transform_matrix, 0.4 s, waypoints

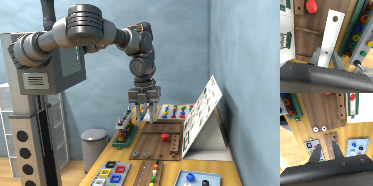R 524 -251 171, 0 0 -100, 100 0 0, 36. L 498 63 108, 1 0 -100, -100 1 -1, 38. Base. Camera 687 -1191 502, -18 96 -23, 98 17 -6
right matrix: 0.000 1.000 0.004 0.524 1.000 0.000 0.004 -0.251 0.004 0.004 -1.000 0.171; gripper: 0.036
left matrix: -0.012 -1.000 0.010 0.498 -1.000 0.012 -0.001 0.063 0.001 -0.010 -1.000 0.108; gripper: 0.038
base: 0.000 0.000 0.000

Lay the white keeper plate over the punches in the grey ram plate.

right matrix: 0.002 1.000 0.003 0.524 1.000 -0.002 0.004 -0.251 0.004 0.003 -1.000 0.171
left matrix: -0.011 -1.000 0.000 0.414 -1.000 0.011 -0.004 0.008 0.004 0.000 -1.000 0.151; gripper: 0.000
